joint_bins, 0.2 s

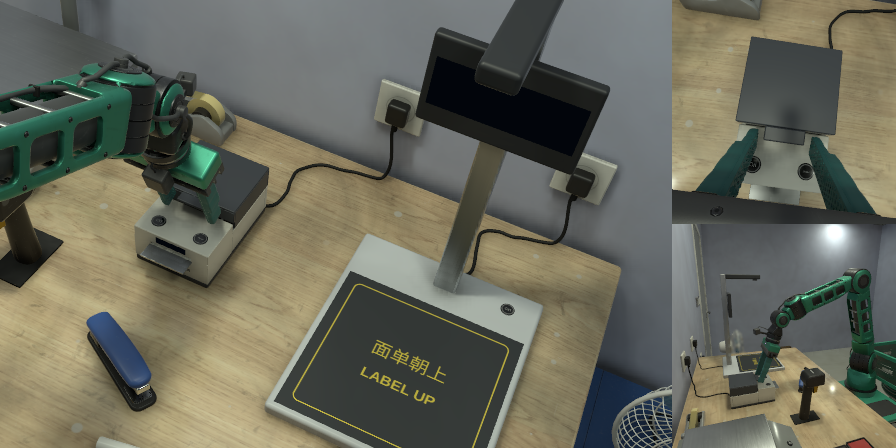R joints -28 13 -29 108 -7 39 -173, 860 -21 103, 35 0 -94, 0 -100 0, 64. Camera 106 -470 1007, 66 20 -72, 40 -91 12

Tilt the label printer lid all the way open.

128 129 128 128 128 127 128 128
